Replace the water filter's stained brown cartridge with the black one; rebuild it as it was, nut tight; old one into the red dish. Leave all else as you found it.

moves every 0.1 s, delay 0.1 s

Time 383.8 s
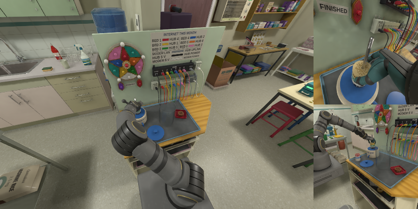C544 R465652399462585536568500573034t513508604i513571605m506538553e482578293 E482544

Rt500498500
Rt500494500i500505500m500500501
Rt500495500m500499505
Rm500500505
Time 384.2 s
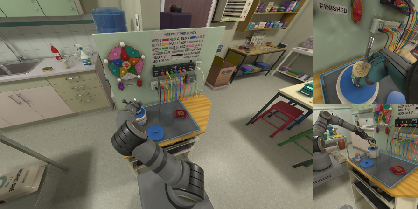C544 R465652399462585536568500573038t513505604i513573605m506538553e482578293 E482544

R501498500t500498500i500502500m500500505
R505490497t500497500i500504500m500500505
R510481492
R514477483i500502500
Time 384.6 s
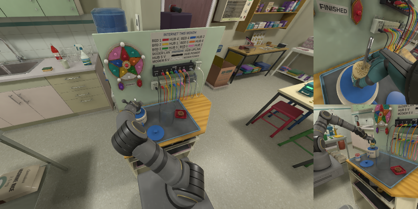C544 R465652399461585536568500573044t513501604i513578605m506537559e482578293 E482544

R514481473500502500500m500500501
R513492459500503500500
R511504448500505500500
R509516441500506500500
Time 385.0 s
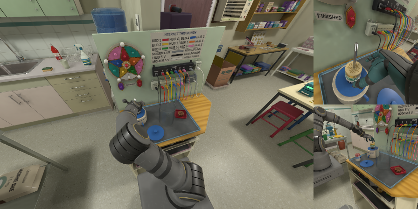C544 R470645388462585537569500572047t513499604i513580605m506537562e485570280 E482544

R507524439500507500500
R505529440500507500500
R504531442500507500500
R503533444500506500500
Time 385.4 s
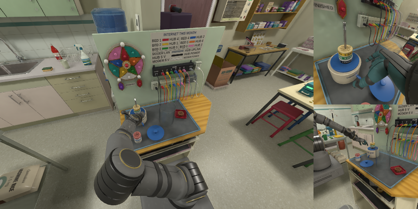C544 R472652369464585539574500567047t512499604i513580605m506537562e482573265 E482544

R502534448500505500500e498520458
R500531458
R499525470
R500515484
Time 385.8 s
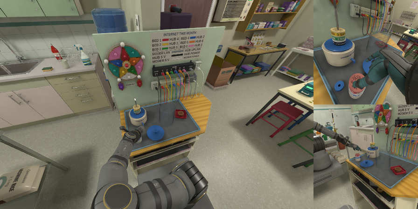C544 R472665350467584542578500562047t512499604i513580605m506537562e480582248 E482544

R501507494
hold
hold
R500500501
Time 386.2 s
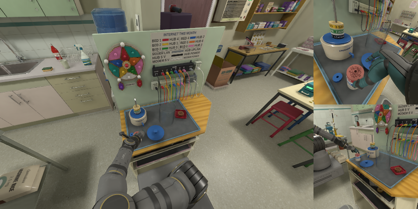C544 R472668347467584542578500562047t512499604i513580605m506537562e480583247 E482544

hold
hold
R498507504
R496513508
R494516510
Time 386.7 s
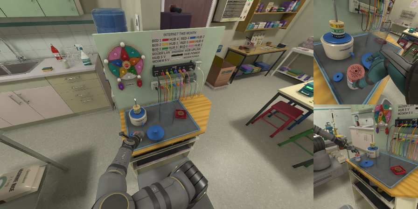C544 R471669347467585542578500562047t512499604i513580605m506537562e479583247 E482544

R494515509499500500500t500503500i500498500
R496512507t500505500i500495500
R497511506t500505500
Rt500505500i500496500
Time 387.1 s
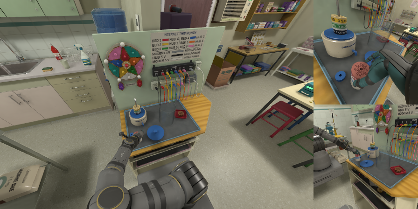C544 R469674350467585541578500562041t513503604i513576605m506537562e475588252 E482544

Rt500504500i500495500
R500500501t500504500
Rt500504500i500496500
Ri500495500
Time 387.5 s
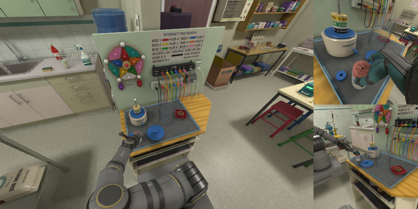C544 R468675350467585541578500562034t512508604i513570605m506537562e474588252 E482544

R501500501t500499500i500499500
Rt500503500i500496500
Rt501509500i501492500m500500498
Rt501511499i501490499m500500497
hold
Rt501512499i501489499m500500497
hold
Rm500500497
R501499501
R501495501
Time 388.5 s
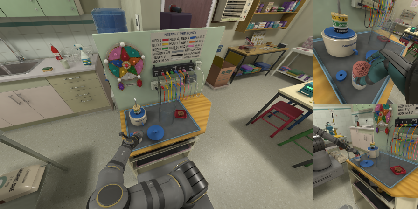C544 R468675350467585541578500562032t513509604i513569605m506537557e474588252 E482544

R501488502m500500498
R500473506
R500460513500498500500
R499450522500497500500m500501498
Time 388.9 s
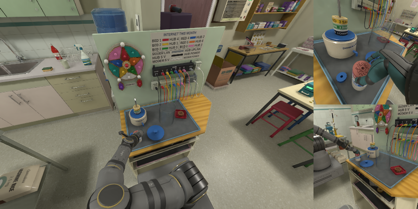C544 R468670351467585541578500562032t513509604i513569605m506537554e477583253 E482544

R499447530500496500500
R498447535500496500500
R498447538500496500500
R498449540501495500500
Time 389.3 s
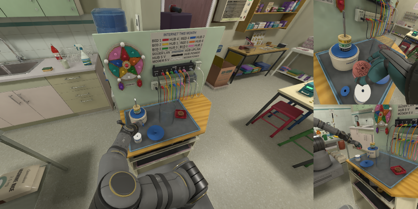C544 R468654360465585540576500565032t513509604i513569605m506538553e482575257 E482544

R498450542501495500500
R497452544501495501500
R497453545500496501500
R497454546500496501500
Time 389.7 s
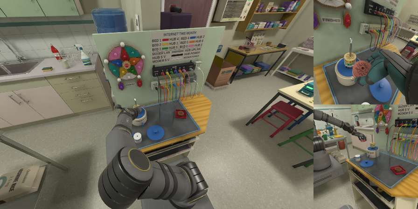C544 R467634376463585537571500570032t513509604i513569605m506538553e489565270 E482544

R497457547500496500500
R497463546
R497473543501498500500
R498488533
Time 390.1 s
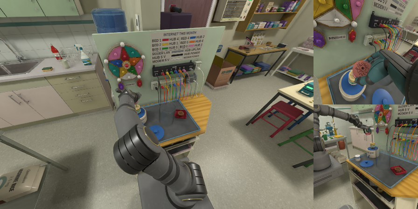C544 R466621390462585536568500573032t513509604i513569605m506538553e492564280 E482544

R499503523
R500512511
R500514505
R501511501
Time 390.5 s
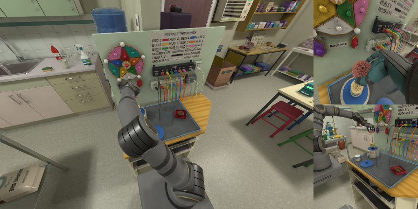C544 R465620399461585536568500573032t513509604i513569605m506538553e491567288 E482544

R501507500
R501504500
hold
hold
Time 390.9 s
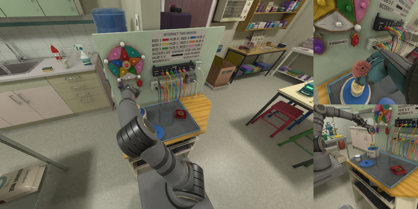C544 R465623399461585536568500573032t513509604i513569605m506538553e490568288 E482544

hold
R501500500
hold
hold
R501500500
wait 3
R501500500
hold
R501501500
R501502500
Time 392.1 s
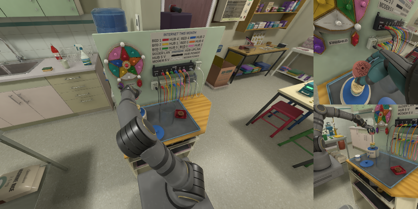C544 R465624399461585536568500573032t513509604i513569605m506538553e490568288 E482544

R501503500
R501504500
R501504501
R501505501
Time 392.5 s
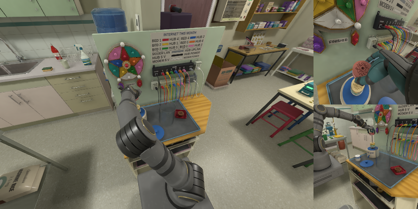C544 R465625399461585536568500573032t513509604i513569605m506538553e489568288 E482544

R501504501
hold
hold
hold
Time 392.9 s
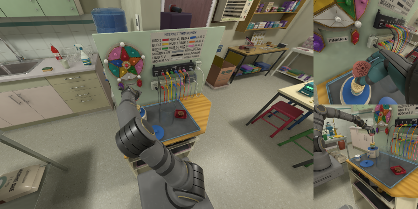C544 R465626399461585536568500573032t513509604i513569605m506538553e489569288 E482544

R501510500
R501522500
R501536500
R500543500
R500540500
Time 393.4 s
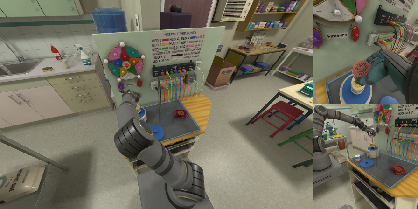C544 R465633399461585536568500573032t513509604i513569605m506538553e487571289 E482544

R501533500
R501522500
R501515500t501509499i500491499
R501509500t500503500i500497500
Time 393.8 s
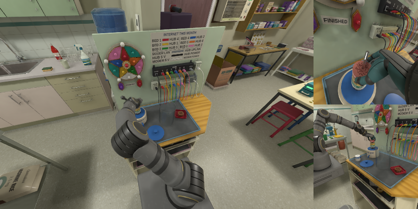C544 R465645399461585536568500574032t513509604i513569605m506538553e483576291 E482544

R501505500t500499500i500501500
Rt500499500i500501500
Rt500498500i500502500
Rt500498500i500502500
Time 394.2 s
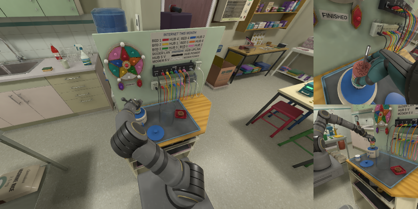C544 R465648399461585536568500573035t513507604i513571605m506538553e482577291 E482544

Rt500494500i500505500m500500501
Rt500495500m500499505
Rm500498506
R502498500t500498500i500502500m500499506
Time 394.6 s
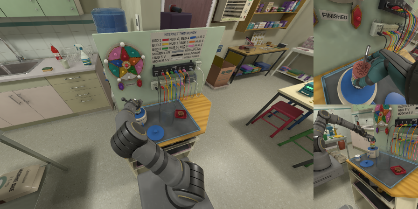C544 R465648399461585536568500573042t513502604i513576605m506537556e482577291 E482544

R505490497t500495500i500505500m500500505
R510481492
R514477483
R516480474499501500500
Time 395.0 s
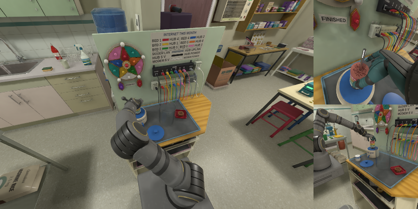C544 R467643396461585536568500573049t513497604i513581605m506537562e485573288 E482544

R515491461499503500500m500500501
R514502450500504500500
R512514443500505500500
R510521442500506500500
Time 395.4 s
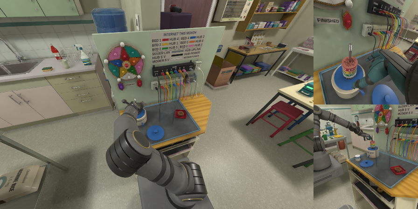C544 R471641383462585537570500571049t513497604i513581605m506537562e486569278 E482544

R508527443499506500500
R506531445500506500500
R505534447500506499500
R503538450500505499500
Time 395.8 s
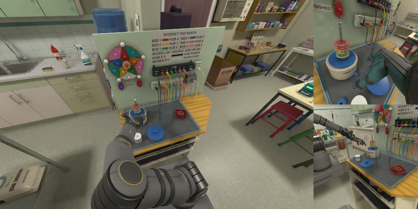C544 R474651363464584540575500566049t513497604i513581605m506537562e484571261 E482544

R500542455499504500500
R498545463499503500500
R496540476
R495533489
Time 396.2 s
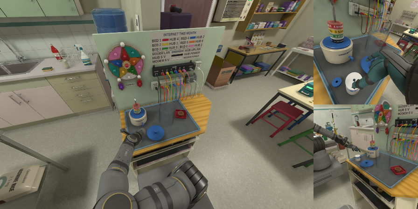C544 R473667347467585542578500562049t513497604i513581605m506537562e480584246 E482544

R496520498499501500500
hold
R500502501
hold
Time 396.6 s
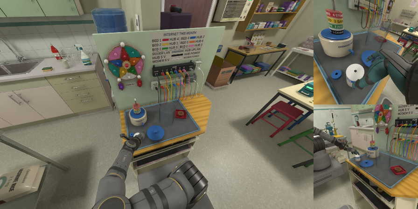C544 R472672346467585541579500562049t513497604i513581605m506537562e477587246 E482544

hold
hold
hold
R501499502
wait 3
R498507504
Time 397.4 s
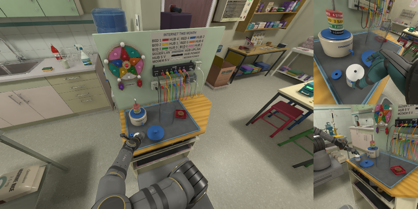C544 R472672346467585541579500562049t513497604i513581605m506537562e477587247 E482544

R496514508
R494518510
R494517510t500503500i500497500
R495514508t500505500i500495500
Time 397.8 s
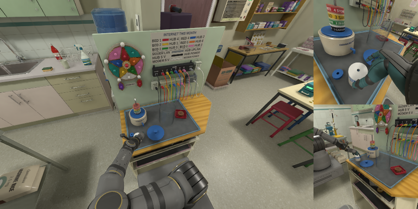C544 R470676348467585541579500562049t513497604i513581605m506537562e475590249 E482544

R496511506t500505500i500495500
R499507504t500505500i500495500
Rt500505500i500495500
Ri500495500
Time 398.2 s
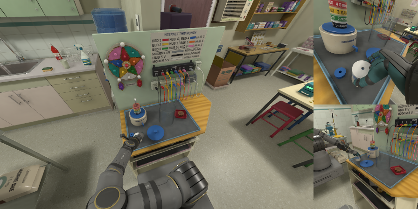C544 R469680350467585541579500562040t513503604i513574605m506537562e473593252 E482544

Rt500504500i500495500
Rt500503500i500495500
Rt500499500i500499500
Rt500504500i500496500m500500499
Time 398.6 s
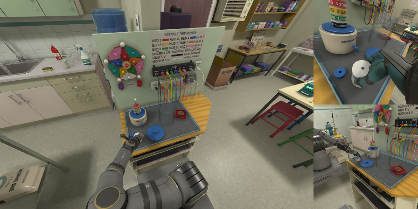C544 R469680350467585541579500562035t513506604i513570605m506537562e472594252 E482544

Rt500509500i500492500m500500497
Rt501511499i501490499
Ri501490499m500500497
Rt501512499i501488499m500500497
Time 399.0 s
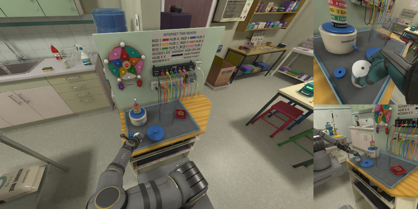C544 R469680350467585541579500562033t513508604i513568605m506537559e472594252 E482544

hold
Rm500500497
R500499501
R500495501
R500488501m500500498
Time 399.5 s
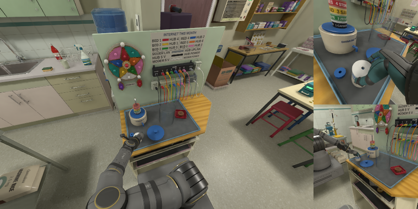C544 R469680350467585541579500562032t513508604i513568605m506537556e473593252 E482544

R501471504500499500500e510478500
R500456509500498500500e516467501
R499443517500497500500m500501498e519462506
R499439523500496500500e521461511
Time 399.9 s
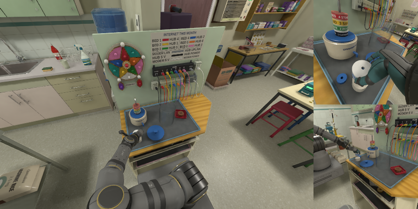C544 R469669352466585541578500563033t513508604i513568605m506537554e475587252 E482544

R498439530501496500500e520463517
R498441535501495500500e519467522
R498443539501495500500
R497444542500495500500
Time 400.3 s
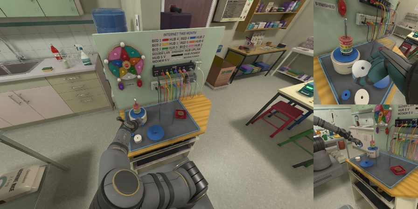C544 R468646364464585539574500568033t513508604i513568605m506538552e484571259 E482544

R497446544500496500500
R497448546500496500500
R497451549500496500500
R497454551501496500500
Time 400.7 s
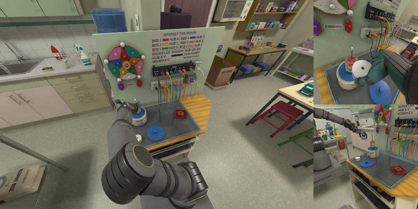C544 R467630377463585537571500571033t513508604i513568605m506538552e489566268 E482544

R496461551501497501500
R496470548501497501500
R497487538
R499503526
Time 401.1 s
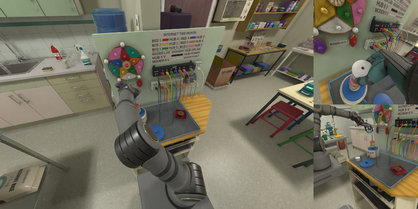C544 R465617396461585536568500574033t513508604i513568605m506538552e491566285 E482544

R500513513
R500515505
R500512501
R501508500
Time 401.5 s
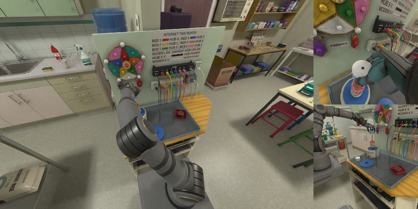C544 R465621399461585536567500574033t513508604i513568605m506538552e490568288 E482544

R501504501
hold
hold
R501500500
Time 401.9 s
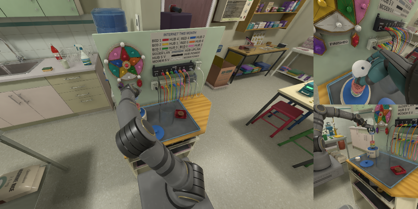C544 R465623399461585536567500574033t513508604i513568605m506538552e489568288 E482544

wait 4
R501501500
R501503500
R501504500
R501504500
R501504500
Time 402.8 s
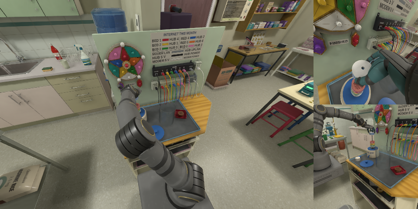C544 R465623399461585536567500574033t513508604i513568605m506538552e489568288 E482544

R501504501
R501504501
R501504501
hold
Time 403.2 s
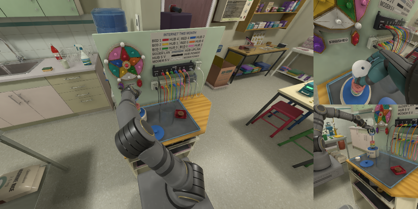C544 R465625399461585536567500574033t513508604i513568605m506538552e489569288 E482544

hold
hold
R501508500
R501517500
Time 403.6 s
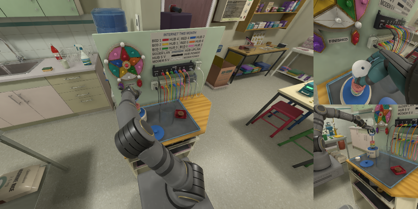C544 R465626399461585536567500574033t513508604i513568605m506538552e488569288 E482544

R501525500
R501526500
R501527500
R501525500
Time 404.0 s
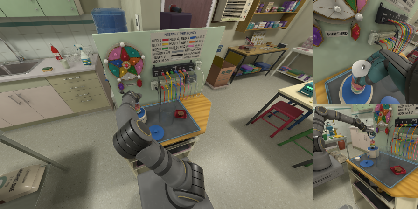C544 R465634399461585536567500574033t513508604i513568605m506538552e486571289 E482544

R501521500
R501515500t500509500i500492499
R501509501t500503500i500497500
R501505501t500499500i500501500
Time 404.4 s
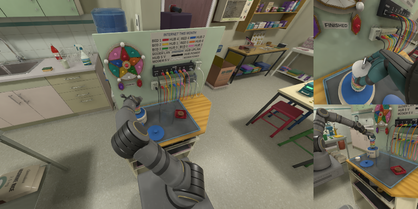C544 R465641399461585536567500574033t513507604i513568605m506538552e484574290 E482544

Rt500499500
Rt500498500i500502500
R501500500t500498500i500502500
Rt500495500i500506500m500500502
